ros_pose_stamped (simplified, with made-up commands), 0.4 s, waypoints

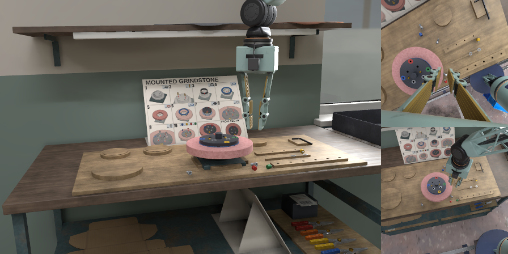R 546 398 148, 1 1 -100, -58 -82 -2, 24. Base. Camera -508 852 381, 95 -21 -21, -23 -97 -3
pose: {position: {x: 0.5465, y: 0.3979, z: 0.1482}, orientation: {x: -0.953, y: 0.303, z: -0.001, w: 0.008}}
gripper: {position: 0.0241}
base: {forward: 0.0000, left: 0.0000, turn_left: 0.000}

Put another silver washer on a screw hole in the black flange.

pose: {position: {x: 0.5419, y: 0.2936, z: 0.1240}, orientation: {x: -0.797, y: 0.604, z: -0.001, w: 0.001}}
base: {forward: -0.0001, left: 0.0000, turn_left: 0.000}
